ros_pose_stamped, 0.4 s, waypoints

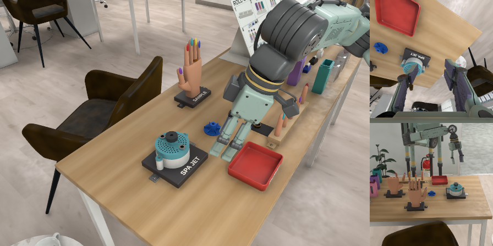R 697 59 200, 34 4 -94, -10 99 1, 60. Base. Camera 637 466 579, 26 -73 -64, -95 -32 -3
pose: {position: {x: 0.6974, y: 0.0591, z: 0.2004}, orientation: {x: -0.050, y: 0.983, z: 0.011, w: 0.174}}
gripper: {position: 0.0603}
base: {forward: 0.0000, left: 0.0000, turn_left: 0.000}

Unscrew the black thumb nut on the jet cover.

pose: {position: {x: 0.6988, y: 0.0588, z: 0.1988}, orientation: {x: -0.050, y: 0.984, z: 0.012, w: 0.172}}
base: {forward: 0.0899, left: 0.0137, turn_left: -0.101}
